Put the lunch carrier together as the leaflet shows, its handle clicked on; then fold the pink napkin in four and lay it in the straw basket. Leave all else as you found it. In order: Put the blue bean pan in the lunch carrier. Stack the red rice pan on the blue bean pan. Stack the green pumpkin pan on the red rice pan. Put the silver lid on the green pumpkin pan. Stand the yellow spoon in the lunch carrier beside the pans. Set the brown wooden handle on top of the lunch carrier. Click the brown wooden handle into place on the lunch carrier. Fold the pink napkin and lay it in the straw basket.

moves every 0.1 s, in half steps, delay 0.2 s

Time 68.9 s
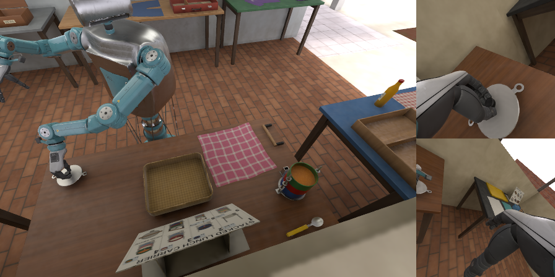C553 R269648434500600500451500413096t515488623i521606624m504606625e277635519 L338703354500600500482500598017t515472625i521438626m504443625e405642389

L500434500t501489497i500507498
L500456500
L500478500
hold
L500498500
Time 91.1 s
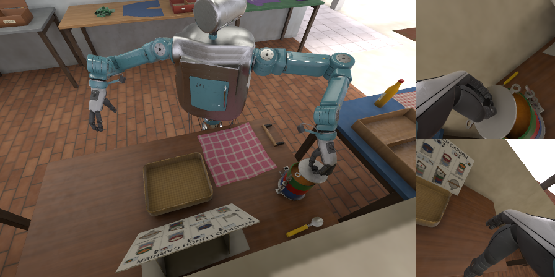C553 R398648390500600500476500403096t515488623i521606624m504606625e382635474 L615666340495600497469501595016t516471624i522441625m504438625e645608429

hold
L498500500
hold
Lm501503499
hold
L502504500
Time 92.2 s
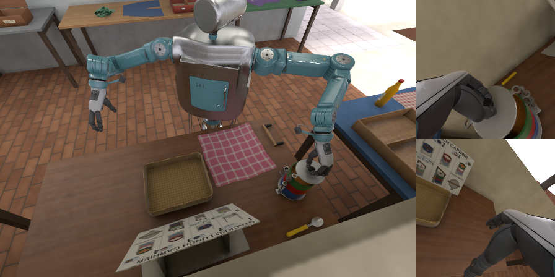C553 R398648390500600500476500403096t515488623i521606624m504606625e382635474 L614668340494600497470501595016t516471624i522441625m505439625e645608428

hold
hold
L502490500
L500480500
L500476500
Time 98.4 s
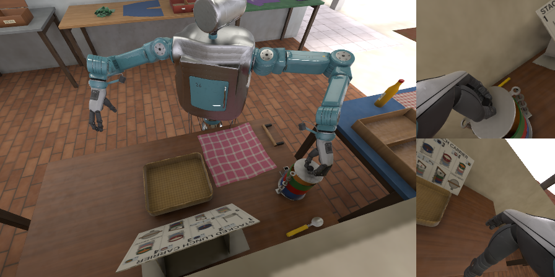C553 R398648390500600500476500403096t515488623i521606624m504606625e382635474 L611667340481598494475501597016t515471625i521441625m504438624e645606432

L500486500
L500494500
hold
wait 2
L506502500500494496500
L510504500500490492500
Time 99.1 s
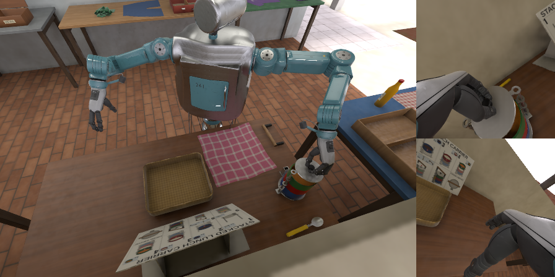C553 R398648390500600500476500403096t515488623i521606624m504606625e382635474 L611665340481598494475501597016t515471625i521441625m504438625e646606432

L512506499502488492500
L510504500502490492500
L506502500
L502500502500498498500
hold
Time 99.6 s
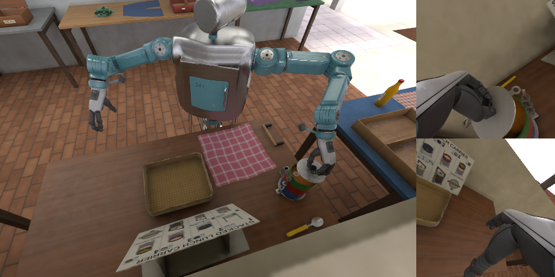C553 R398648390500600500476500403096t515488623i521606624m504606625e382635474 L614666340487599493467502594016t515471625i521441625m504438625e645606431

hold
hold
L502508498
L502516498
L500520500
L500518500
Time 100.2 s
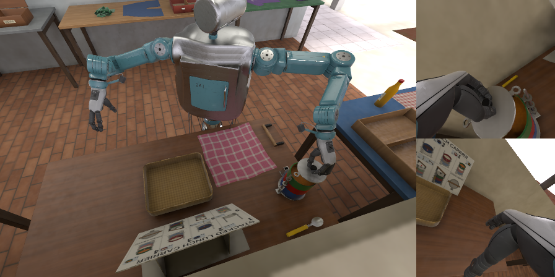C553 R398648390500600500476500403096t515488623i521606624m504606625e382635474 L614667340488599493466503594016t515471625i521441625m504438625e645606431

L500512500
hold
hold
hold
L500490500
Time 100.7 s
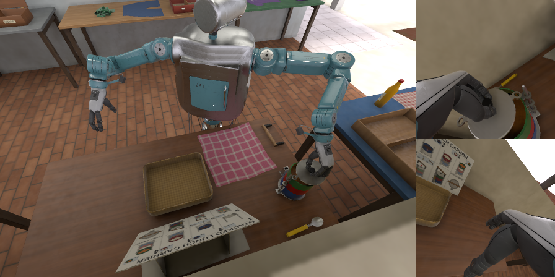C553 R398648390500600500476500403096t515488623i521606624m504606625e382635474 L614670340488599493467503594016t515471625i521441625m504438625e645607430

L500480500
L500476500
L500478500
L500486500
hold
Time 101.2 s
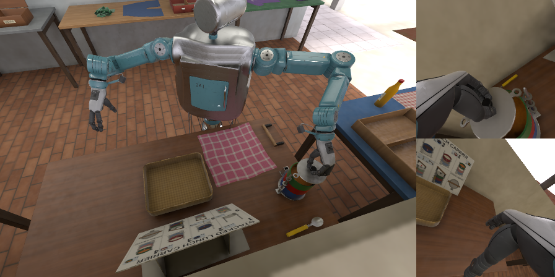C553 R398648390500600500476500403096t515488623i521606624m504606625e382635474 L614667340488599493466503594016t515471625i521441625m504438625e645606431

hold
Lt501490497m500505498
hold
hold
L500502502496500504500
L500504502492498508500e503504514
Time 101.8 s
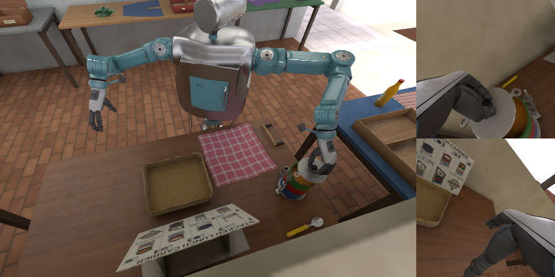C553 R398648390500600500476500403096t515488623i521606624m504606625e382635474 L614666340488599493467503594016t515471624i521441625m504438625e645606431

L500504504491498510500
L500502504492500508500
L500504504496500506500
hold
hold
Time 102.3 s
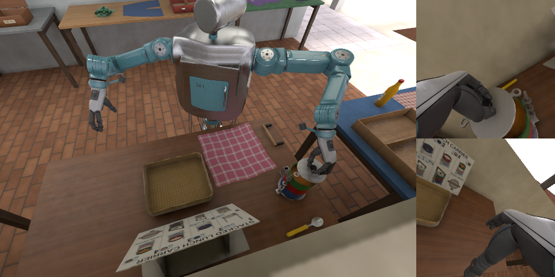C553 R398648390500600500476500403096t515488623i521606624m504606625e382635474 L614666341482598487465506594016t515471624i521441625m504438625e646606435

hold
L496498500498502500500
L494498498
L494498498498502498500
hold
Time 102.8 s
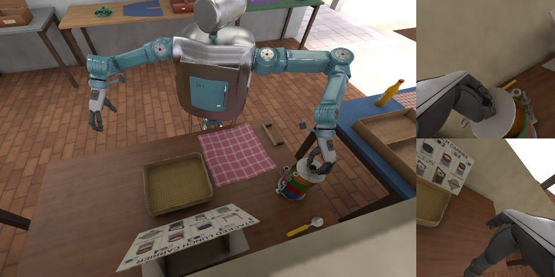C553 R398648390500600500476500403096t515488623i521606624m504606625e382635474 L614666341480597486466507594016t515471624i521441625m504438625e646606435

hold
hold
L504500500498500502500
L508500500
hold
hold
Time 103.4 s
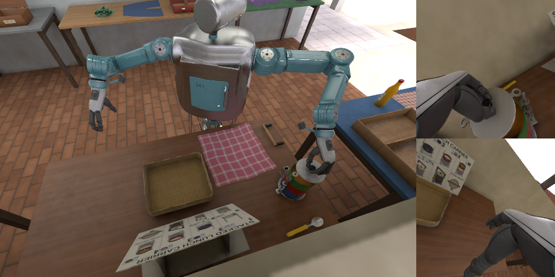C553 R398648390500600500476500403096t515488623i521606624m504606625e382635474 L613666340481597485467508594016t515471624i521441625m504438625e646606435

hold
L502508500
L502516500502500502500
L500520500
L500518500
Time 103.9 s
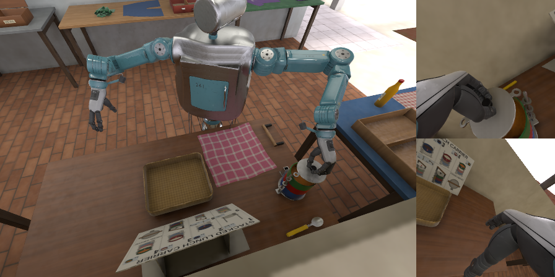C553 R398648390500600500476500403096t515488623i521606624m504606625e382635474 L614668340480597485467508594016t515471624i521441625m504438625e646606436

L500512500
hold
hold
L500484502
L498468502
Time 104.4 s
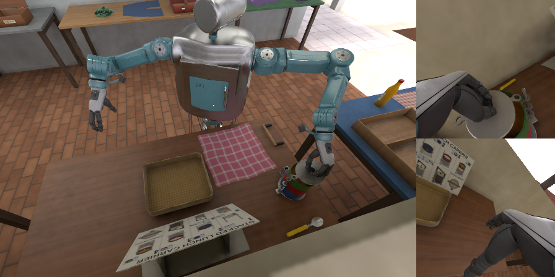C553 R398648390500600500476500403096t515488623i521606624m504606625e382635474 L614670340480597486467507594016t515471624i521441625m504439624e646606434

L490466502494500506500
L484480503489500511500
L484498503489498511500
L488510503492500506500
L492508502496500504500
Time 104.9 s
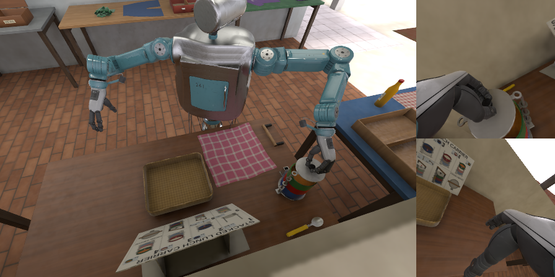C553 R398648390500600500476500403096t515488623i521606624m504606625e382635474 L612665341475595481466510593016t515471624i521441625m504438625e646605437

hold
hold
hold
L500502500
L496504498
L496506498500498502500
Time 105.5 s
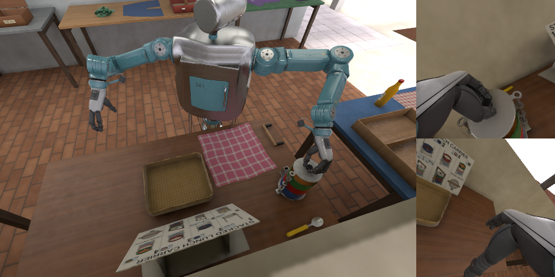C553 R398648390500600500476500403096t515488623i521606624m504606625e382635474 L610666341473594478465511593016t515471624i521441625m504438625e646605438

L498508500
L500510500
L500512500
L500512500
L500510500
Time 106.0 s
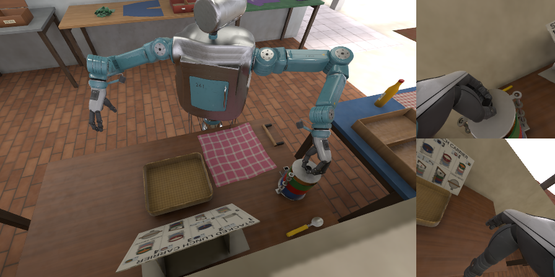C553 R398648390500600500476500403096t515488623i521606624m504606625e382635474 L610668341472594478464511593016t515471624i521441625m504438625e646605437

L498506500
hold
L500500502t500491498m501505498
hold
L500500500
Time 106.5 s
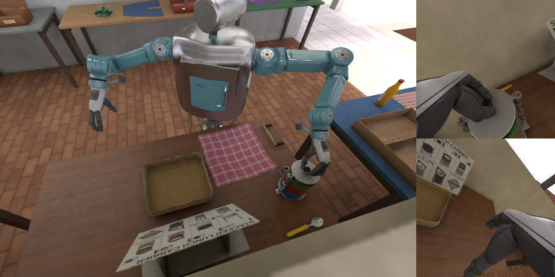C553 R398648390500600500476500403096t515488623i521606624m504606625e382635474 L610670341472594478464511593016t515471624i521441625m504438625e646606436

L500502500
L500510500502500500500
L500518500504500500500
L500522498
L500518500
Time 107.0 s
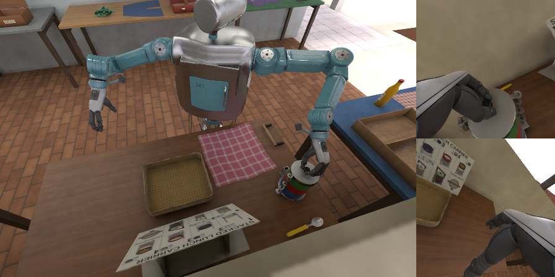C553 R398648390500600500476500403096t515488623i521606624m504606625e382635474 L610672341472594479464510593016t515471625i521442625m504438625e646606436

L500510500
hold
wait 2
Lt500495499i500502500m500503499
L500500500t499500500i500500501m500501500
Lt500501500i500499500m500499500
